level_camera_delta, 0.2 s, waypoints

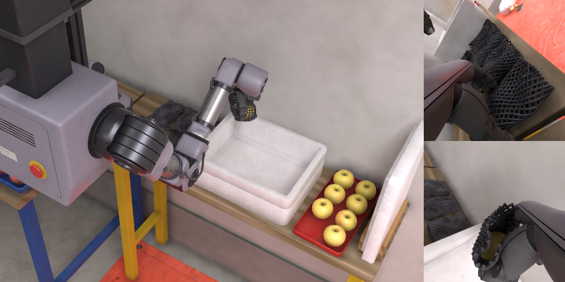R 130 1173 1385, -1 100 0, 3 0 100, 54, tips 15 12 124, 23 79 125, 5 82 126, -12 43 56, -28 40 51. L -261 1349 1513, 12 97 23, -88 0 48, 82, tips 14 2 124, 25 -95 125, 5 -95 125, -11 -40 66, -27 -38 59. Base. Camera 1376, 2 69 73, 100 -3 0

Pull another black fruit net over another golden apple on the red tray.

R500513501500500500486t501513499i499494499m500493499r500500500l500500500 L500499500500500500489t501493500i499507500m500507500r500500499l500500500 B500500500
